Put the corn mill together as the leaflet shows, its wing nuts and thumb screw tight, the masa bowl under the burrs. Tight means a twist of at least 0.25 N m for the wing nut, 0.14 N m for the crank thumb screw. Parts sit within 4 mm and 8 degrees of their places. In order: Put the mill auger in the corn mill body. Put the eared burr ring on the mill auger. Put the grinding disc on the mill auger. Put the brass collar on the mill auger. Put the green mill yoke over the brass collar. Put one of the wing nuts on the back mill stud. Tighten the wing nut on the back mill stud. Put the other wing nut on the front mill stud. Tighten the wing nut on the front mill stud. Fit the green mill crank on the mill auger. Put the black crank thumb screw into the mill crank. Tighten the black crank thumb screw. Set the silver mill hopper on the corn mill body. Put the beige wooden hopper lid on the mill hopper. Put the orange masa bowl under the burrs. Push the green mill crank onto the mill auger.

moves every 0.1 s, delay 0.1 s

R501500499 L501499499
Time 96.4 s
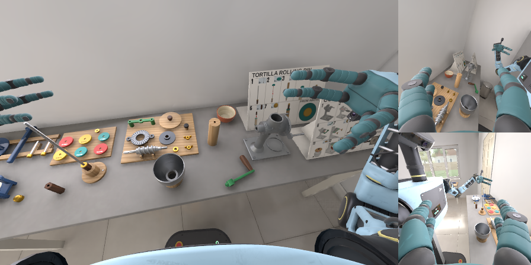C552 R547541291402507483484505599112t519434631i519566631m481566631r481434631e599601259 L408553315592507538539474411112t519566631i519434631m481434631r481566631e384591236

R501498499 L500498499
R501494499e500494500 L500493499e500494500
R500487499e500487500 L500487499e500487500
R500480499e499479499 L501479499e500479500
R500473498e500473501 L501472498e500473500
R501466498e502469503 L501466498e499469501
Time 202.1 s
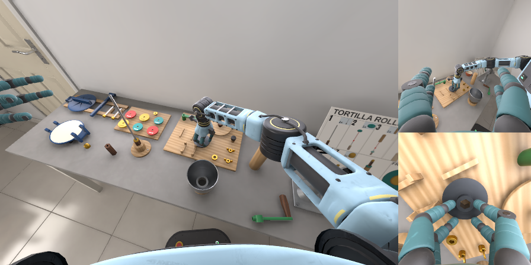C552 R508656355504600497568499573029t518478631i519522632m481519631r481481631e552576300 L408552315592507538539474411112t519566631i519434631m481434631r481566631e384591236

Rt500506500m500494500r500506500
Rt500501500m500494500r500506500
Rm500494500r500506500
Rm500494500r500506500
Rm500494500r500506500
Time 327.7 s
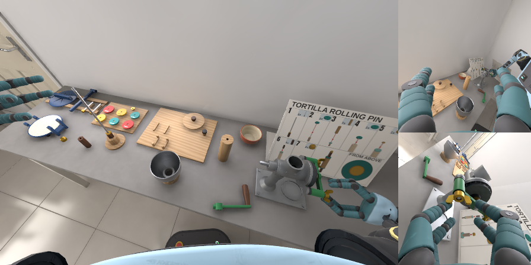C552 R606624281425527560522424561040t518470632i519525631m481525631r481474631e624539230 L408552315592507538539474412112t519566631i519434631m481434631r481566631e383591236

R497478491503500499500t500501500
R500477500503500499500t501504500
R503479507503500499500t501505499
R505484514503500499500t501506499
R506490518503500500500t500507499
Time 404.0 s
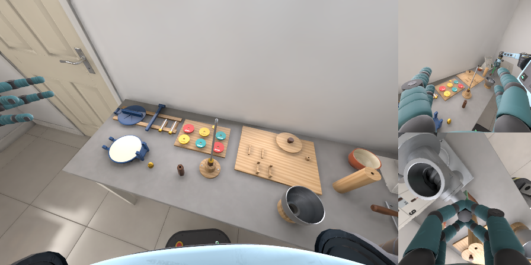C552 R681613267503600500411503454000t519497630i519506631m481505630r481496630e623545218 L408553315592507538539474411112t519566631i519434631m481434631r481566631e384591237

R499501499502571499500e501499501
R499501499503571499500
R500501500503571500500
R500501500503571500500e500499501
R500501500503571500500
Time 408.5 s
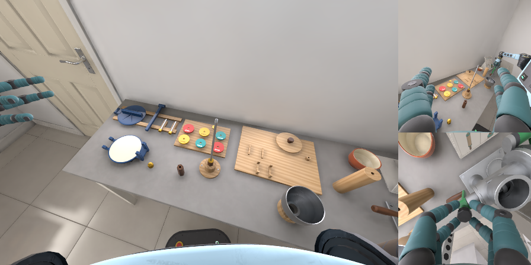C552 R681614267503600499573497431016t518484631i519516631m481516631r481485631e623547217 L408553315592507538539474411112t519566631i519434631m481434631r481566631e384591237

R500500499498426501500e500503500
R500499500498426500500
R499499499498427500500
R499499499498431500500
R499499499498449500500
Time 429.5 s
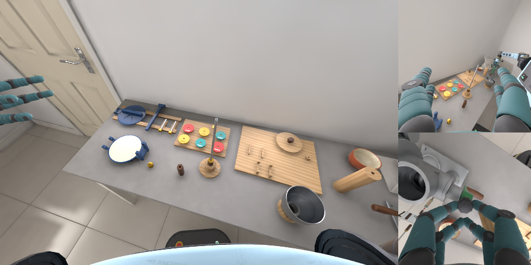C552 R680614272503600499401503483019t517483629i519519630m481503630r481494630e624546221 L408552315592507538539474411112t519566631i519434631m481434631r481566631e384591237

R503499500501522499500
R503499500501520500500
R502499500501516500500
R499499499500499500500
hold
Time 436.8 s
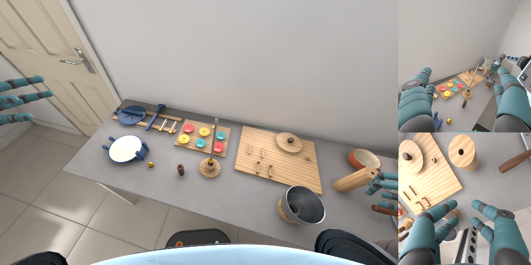C552 R633617277486597519567524429024t519480631i519520631m481520631r481480631e613549197 L408553315592507538539474411112t519566631i519434631m481434631r481566631e384591237

R469512502512455495500
R469513502512455495500
R470513502513455494500
R470513502514455494500e495509495
R470512502514455493500e494509492
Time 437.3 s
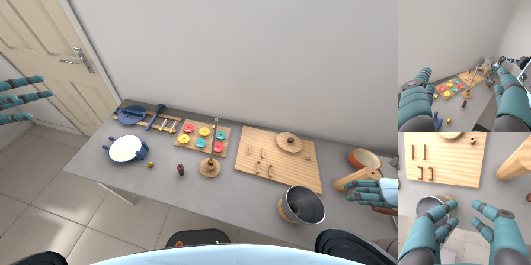C552 R621622278480595524596524486024t519480631i519520631m481520631r481480631e611552194 L408552315592507538539474411112t519566631i519434631m481434631r481566631e384591237

R470512502515456493500
R470512502515456492500e498499498
R472512503515459493500e500496500
R474511502513463493500e502490501
R479509501511470494500e503489502
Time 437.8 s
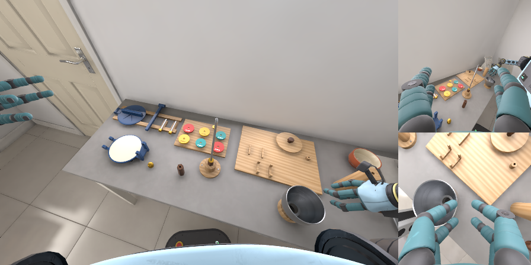C552 R609627280474592529588510546024t519480631i519520631m481520631r481480631e610553192 L408553315592507538539474411112t519566631i519434631m481434631r481566631e384591237

R484507501509477495500e503489504
R490504500506485497500e502494503
R495502500
hold
hold
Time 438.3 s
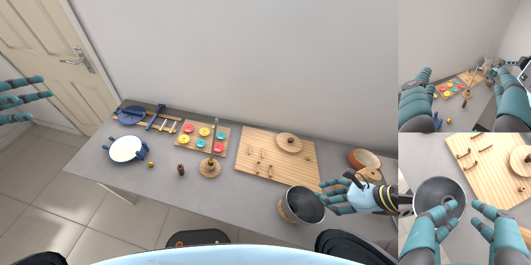C552 R604629281472591531573500568024t519480631i519520631m481520631r481480631e611550193 L408553315592507538539474411112t519566631i519434631m481434631r481566631e384591237

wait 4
R501500500
hold
hold
hold
R497511502
R493521505
R491527507
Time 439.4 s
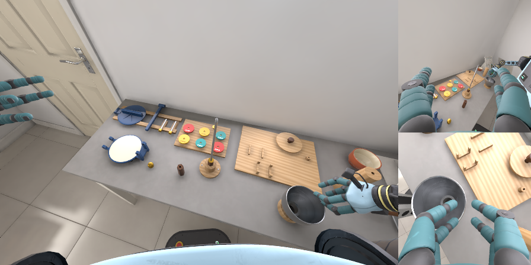C552 R604631281472591531573500568024t519480631i519520631m481520631r481480631e611551194 L408553315592507538539474411112t519566631i519434631m481434631r481566631e384591237

R491526508
R493523507e510506516
R494519506e508506513
R495513503e505505509
Re502504505
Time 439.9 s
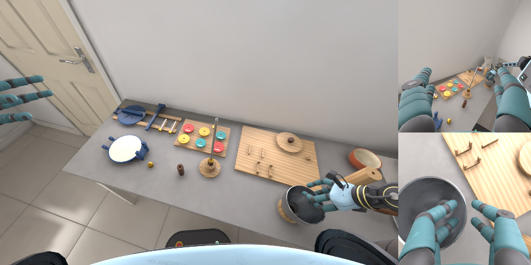C552 R601640284471591531573500568024t519480631i519520631m481520631r481480631e616552200 L408552315592507538539474411112t519566631i519434631m481434631r481566631e384591237

hold
hold
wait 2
Rt500505500i500496500m500496500r500504500
hold
Rt500505500i500496500m500495500r500504500
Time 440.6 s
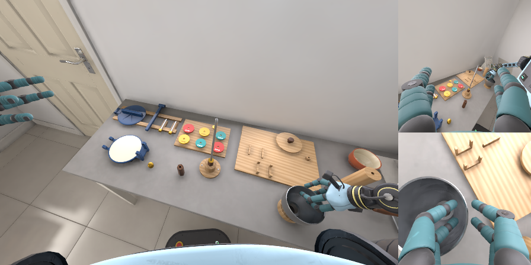C552 R600642284472591531573500568022t519481631i519519631m481519631r481481631e616554201 L408553315592507538539474411112t519566631i519434631m481434631r481566631e384591237

Rt500505500i500496500m500496500r500504500
Rt500505500i500496500m500496500r500504500
Rt500505500i500496500m500496500r500504500
Rt500505500i500496500m500496500r500504500
Rt500505500i500496500m500496500r500504500
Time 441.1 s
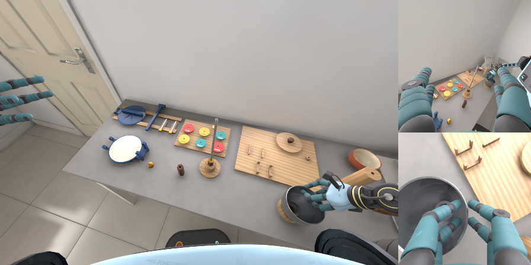C552 R600642284472591531573500568008t519489631i519513631m481513631r481487631e616554201 L408553315592507538539474411112t519566631i519434631m481434631r481566631e384591237

Rt500505500i500496500m500495500r500504500
Rt500499500i500496500r500504500
R501494500i500501500m500495500r500504500
R500483500t500503499i500499500m500499500r500501500
R500473500t500515493i500482490m500482490r500518490
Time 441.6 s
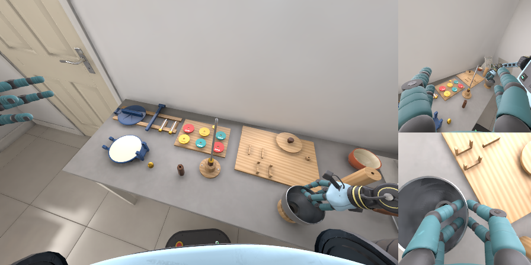C552 R600641284472591531573500568002t519491632i519509631m481508631r481491631e616553201 L408553315592507538539474411112t519566631i519434631m481434631r481566631e384591237

R500466499t500525486i500467478m500467477r500533477
R503464498500502500500t500530479i500459466m500459464r500541465e491495485
R508464496499505501500i500461467m500461466e490496484
R520463492497513501500i500462468m500462467r500540466e487495482 Le499499500
R536463487495521501500e484492480
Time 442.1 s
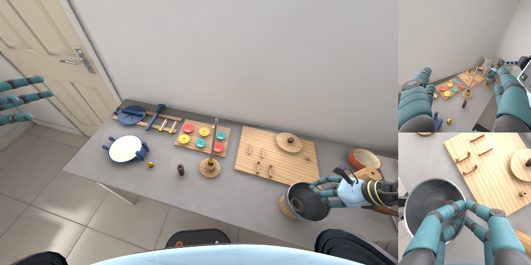C552 R601629284473591531575500567000t519494630i519506630m481505630r481493631e613551196 L408553315592507538539474411112t519566631i519434631m481434631r481566631e384591237

R551463482494528500500e483491480 Le499500499
R560463479494532500500e483491481
R565463478494534501500e486491485
R567464477495535501500e489490489
R569464476496534501500e493490494
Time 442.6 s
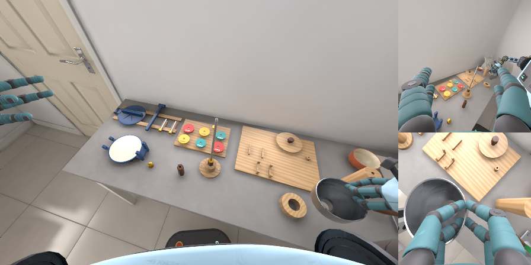C552 R619615278483593533593504537000t519494630i519507630m481505630r481493631e606547189 L408553315592507538539474411112t519566631i519434631m481434631r481566631e384591237

R569464477498534501500e496490497
R569465477499534501500e499490500
R569465477499534501500e502490503
R570466477500534501500e506489508
R570467477500534500500e509490511
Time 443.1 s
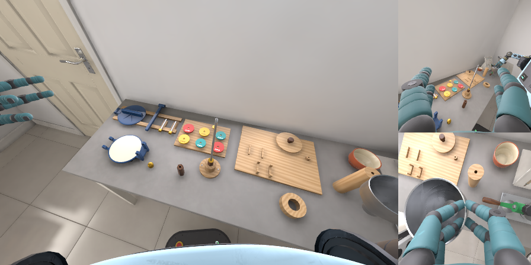C552 R647601268497594534599507491000t519494630i519507630m481505630r481493631e604544187 L408553315592507538539474411112t519566631i519434631m481434631r481566631e384591237

R571469478501534500500
R571470478502534499500
R573473478503534499500
R574475478504534498500
R572479479504532497500
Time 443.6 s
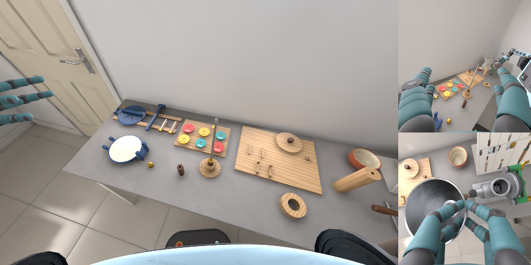C552 R675589259512593534585508448000t519494630i519507630m481505630r481493631e609540193 L408553315592507538539474411112t519566631i519434631m481434631r481566631e384591237

R569482480504531496500m500463468r500540465
R561487482504527496500
R551490485504523496500
R536494489502516496500
R521496493
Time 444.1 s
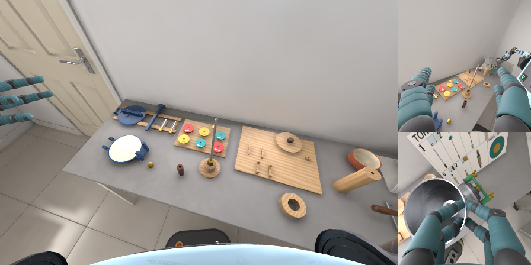C552 R701582251527591531559510420000t519494630i519507630m481505630r481493631e616538204 L408553315592507538539474411112t519566631i519434631m481434631r481566631e384591236

R509498496500504498500
hold
R500499499
hold
hold
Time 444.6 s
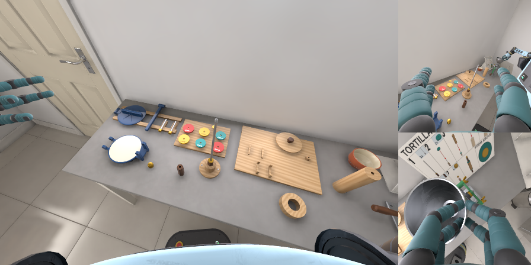C552 R706581249531590529553509415000t519494630i519507630m481505630r481493631e618538207 L408553315592507538539474411112t519566631i519434631m481434631r481566631e384591237

hold
R499499500501500500500
R498498500500500499500
R497497502t500529479i500462469m500463469
R495497503498500498500e496499495
R494497504498500497500e497499494
R494498505498500497500
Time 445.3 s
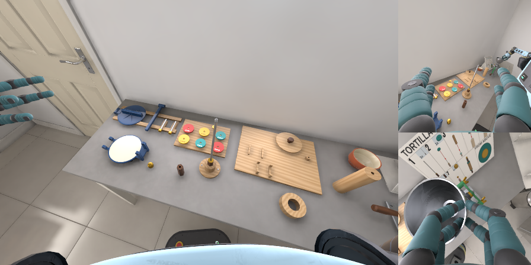C552 R706581250533590528553507415000t518495630i519507630m481505630r481493631e617538206 L408553315592507538539474411112t519566631i519434631m481434631r481566631e383591236

R495500504498500497500
R496502503
R497503501
R497503502
hold
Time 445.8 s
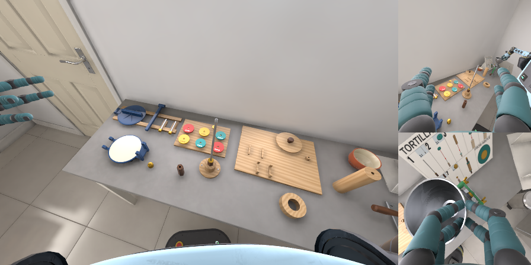C552 R704582252536590526553503415000t518495630i519507630m481505630r481493631e616538204 L408553315592507538539474411112t519566631i519434631m481434631r481566631e384591236

R498501501501500501500
R499501499502500501500
R500502498504500502500
R501503496504500502500
R501504496504500502500
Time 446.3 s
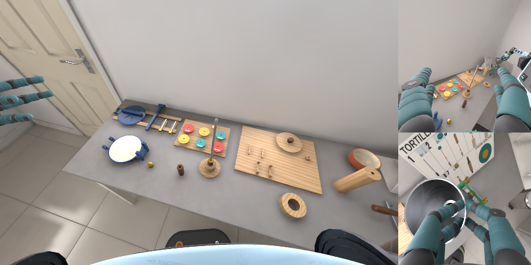C552 R704583252535590528553506415000t518495630i519507630m481505630r481493631e616538204 L408553315592507538539474411112t519566631i519434631m481434631r481566631e384591236

R501504496504500502500
R501504495505500502500
R501504495505500502500m500463471
R501504495505500502500
R501504495504500501500
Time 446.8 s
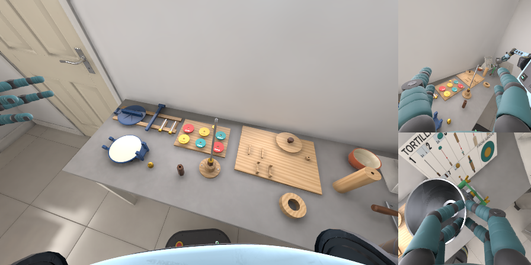C552 R705585250532589533553512416000t518495630i519507630m481506630r481493631e617541204 L408553315592507538539474411112t519566631i519434631m481434631r481566631e384591237

R500505496504500501500
R500506497
R499506498
R499506499
R499506499
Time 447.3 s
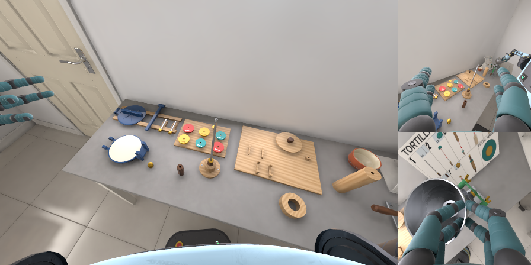C552 R705588249531588536553516416000t518495630i519507630m481506630r481493631e617543203 L408553315592507538539474411112t519566631i519434631m481434631r481566631e384591237

R499506499
R499504499
R499502500
hold
hold
hold
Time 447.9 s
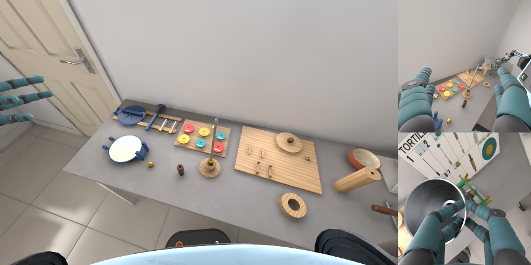C552 R706590249531588536552516416000t518495630i519507630m481506630r481493631e617544203 L408553315592507538539474411112t519566631i519434631m481434631r481566631e384591237

R500499500
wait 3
Rt501523485i499469479m499470480r499533476
Rt500508496i500488495m500489495r500513494
Rt500499500i500501500m500501500r500499500
R499500500t500497500i500503500m500503500r500497500
Rt500496500i500505500m500505500r500495500
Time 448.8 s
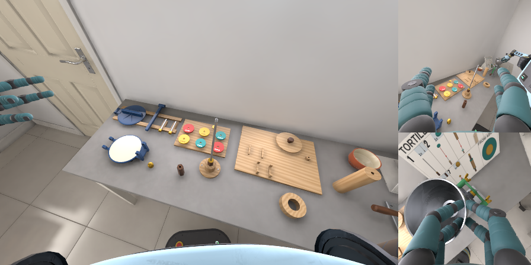C552 R706590249531588536552516416000t519492631i519508630m481507631r481491631e617543203 L408553315592507538539474411112t519566631i519434631m481434631r481566631e384591237

Rt500487500i500513500m500513500r500488499
Ri500513500m500513500r500490500
Rt500492500i500507500m500508500r500493500
Rr500498500
hold
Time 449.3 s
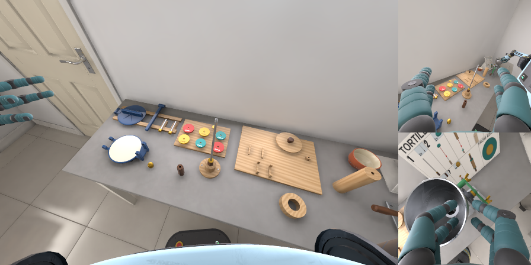C552 R705590249531588536553516416024t519480631i519520631m481520631r481480631e617544203 L408553315592507538539474411112t519566631i519434631m481434631r481566631e384591237

R499497498
R495485493
R488473489500501500500
R478464494501505503500
R468464504503511506500
R457473522505518511500
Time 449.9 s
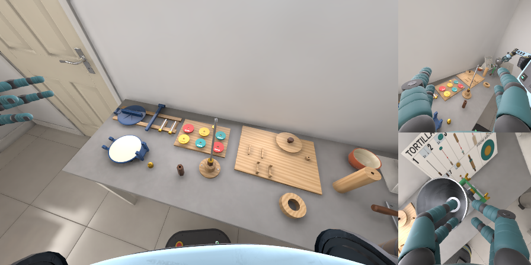C552 R701582247531588536550517415024t519480631i519520630m481520631r481480631e614541200 L408553315592507538539474411112t519566631i519434631m481434631r481566631e383591237

R448484538506523515500
R443496551507526517500
R442505557507527518500e496485501
R444514559507526518500e500488506
R446519559507526518500e505490512
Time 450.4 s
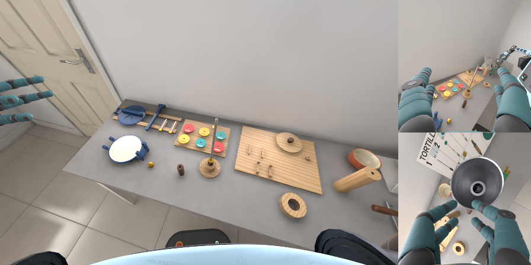C552 R682578264526590534517531406024t519480631i519520630m481520631r481480631e609532196 L408553315592507538539474411112t519566631i519434631m481434631r481566631e384591237

R448525559507525518500e508491517
R449530559507525517500e512494522
R452535558507524517500
R454538557506524517500
R456541556506524517500
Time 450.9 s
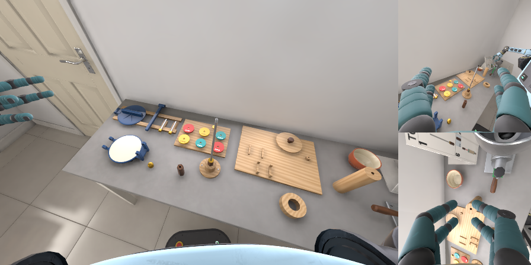C552 R663588287517592535477538411024t519480631i519520630m481520631r481480631e612528202 L408553315592507538539474411112t519566631i519434631m481434631r481566631e384591236

R457542556505524517500
R458544555505524517500
R459546555505523517500
R460547554505523517500
R460547554504523517500
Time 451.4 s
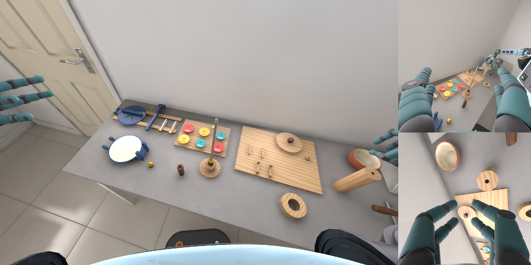C552 R647606309508593537441534427024t519480631i519520630m481520631r481480631e620531218 L408553315592507538539474412112t519566631i519434631m481434631r481566631e384591236

R460546554503524517500
R460546555503524517500
R460545555502524517500
R460545555502523517500
R461543553501523516500
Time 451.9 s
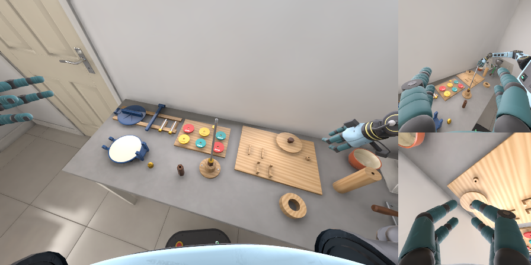C552 R632624332498592539415520451024t519480631i519520630m481520631r481480631e626544237 L408553315592507538539474412112t519566631i519434631m481434631r481566631e384591236

R462541550501522515500
R467535543501519513500
R473528535501515511500
R483517522
R492508511500505503500
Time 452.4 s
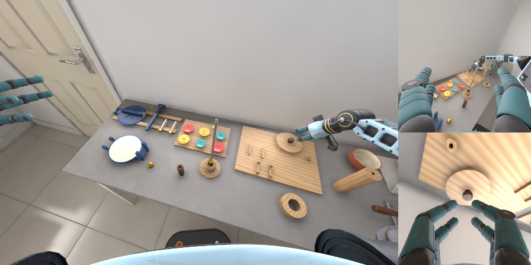C552 R618638349491591541403502475024t519480631i519520630m481520631r481480631e623561254 L408553315592507538539474412112t519566631i519434631m481434631r481566631e384591236

hold
R499500500
hold
hold
R498511503t500492500i500508500m500508500r500492500
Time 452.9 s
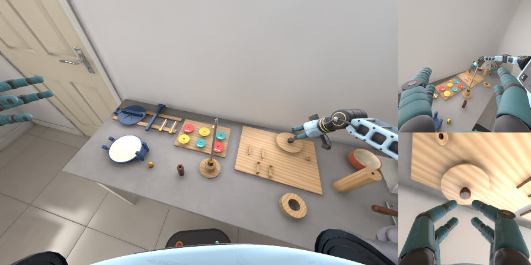C552 R617640352491591541402500478024t519480631i519520630m481520631r481480631e622564257 L408553315592507538539474411112t519566631i519434631m481434631r481566631e384591236

R497521506e493511512
R496527509e491512516
R497526510e490513516
R497522509501500500500
R498518506
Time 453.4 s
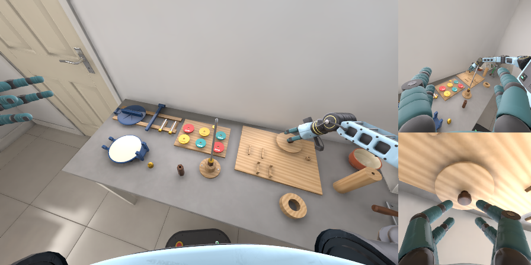C552 R616648355491591541403500478040t519472631i519528631m481528631r481472631e619567261 L408553315592507538539474412112t519566631i519434631m481434631r481566631e384591236

R498512504
hold
R500502500500500500500
hold
hold
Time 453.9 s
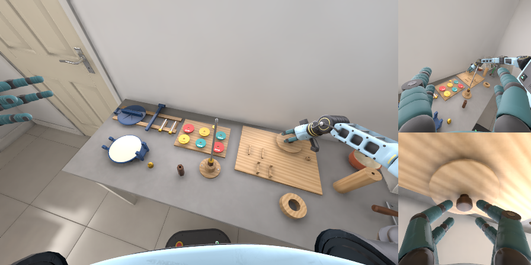C552 R616652356490590542403500478040t519472631i519528631m481528631r481472631e617570264 L408553315592507538539474411112t519566631i519434631m481434631r481566631e384591236

hold
Rt500505500i500496500m500496500r500505500
hold
Rm500496500
Rt500504500i500496500m500496500r500505500
Rt500504500i500496500m500496500r500505500
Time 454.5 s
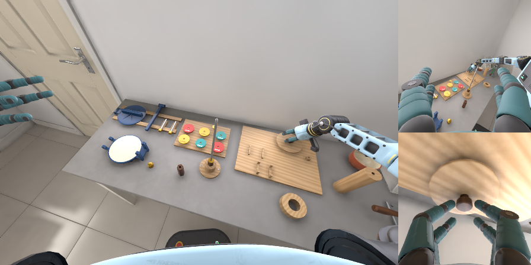C552 R616652356490590542403500478032t519477631i519525631m481524631r481477631e617570264 L408553315592507538539474411112t519566631i519434631m481434631r481566631e384591236

Rt500504500m500496500
Rt500504500i500496500m500496500r500505500
Rt500499500m500496500r500504500
Ri500501500m500496500r500504500
Rm500496500r500504500
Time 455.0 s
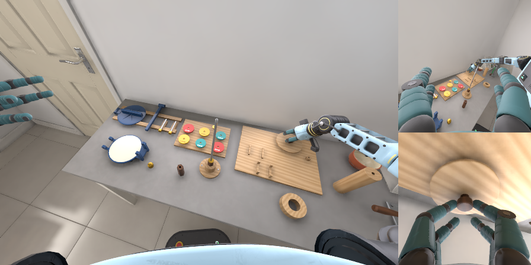C552 R616652356490590542403500477025t519479631i519521631m481518631r481483631e617570264 L408553315592507538539474411112t519566631i519434631m481434631r481566631e384591236

Rm500496500r500504500
Rm500496500r500504500
Rm500496500r500504500
Rm500496500r500504500
Rm500496500r500504500
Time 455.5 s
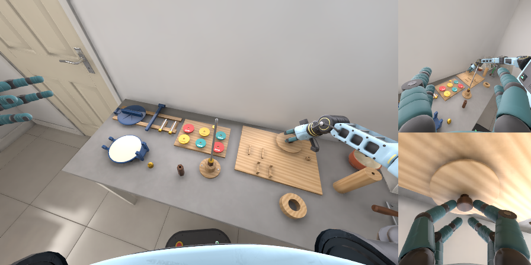C552 R616652356490590542403500478027t519479631i519522631m481513631r481489631e617570264 L408553315592507538539474411112t519566631i519434631m481434631r481566631e384591236

Rm500496500r500504500
Rm500496500r500504500
Rm500496500r500504500
Rm500496500r500499500
Rm500498500r500501500
Rt500506498i500492498m500492496r500509496
Rt500504500i500496500m500497500r500503500
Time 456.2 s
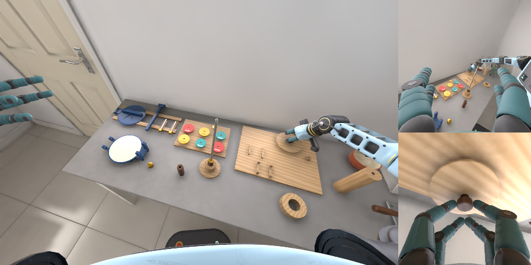C552 R616652356490590542403500478025t519480631i519521630m481507631r481494631e617570264 L408553315592507538539474411112t519566631i519434631m481434631r481566631e384591236

Rt500499500i500500501
Rt500504499i500493498m500492497r500508496
Rt500510496i500484494m500484491r500517490
Rt500514495i500478491m500478487r500523487
R500493499m500479487
R500482499t500513495r500522487
R502470498500501500500
R504463495500502500500
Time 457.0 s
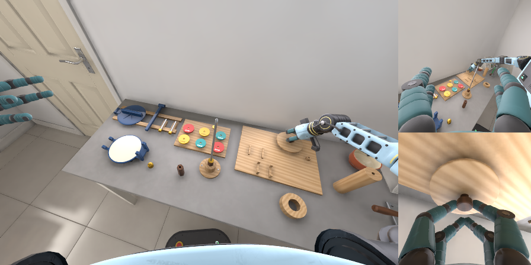C552 R616649356490590542403500477021t519482630i519519630m481505631r481495631e618569263 L408553315592507538539474411112t519566631i519434631m481434631r481566631e384591236

R511458487499504500500
R521454477498507500500
R531451467497510499500
R539448459497512499500
R542447455497512499500
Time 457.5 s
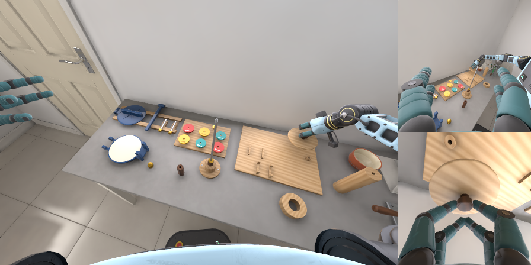C552 R623632349495591541401501486021t519482630i519519630m481505631r481495631e623560255 L408553315592507538539474411112t519566631i519434631m481434631r481566631e384591236

R544448453497512500500
R545448452498512500500
R546448452498513500500
R546448452498513499500
R546449452498512499500
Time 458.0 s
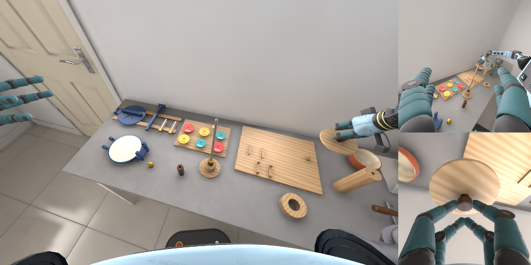C552 R640612331502592539400501503021t519482630i519519630m481505631r481495631e626545238 L408553315592507538539474411112t519566631i519434631m481434631r481566631e384591236

R546449451498512499500
R546450451498512499500e492481465
R547450450498513499500
R547452450499513499500
R549455448499513499500
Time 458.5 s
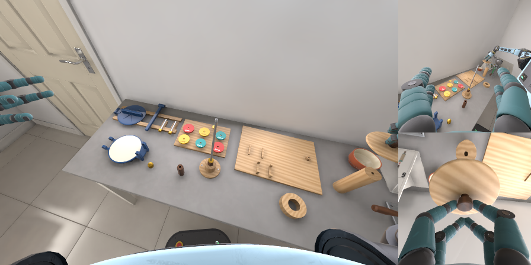C552 R658593312510593535402503519021t519482630i519519630m481505631r481495631e623535223 L408553315592507538539474411112t519566631i519434631m481434631r481566631e384591236

R550457447500513499500
R551460446501513500500
R552463445502513500500
R553467444502513500500
R553471443503513500500e498501493
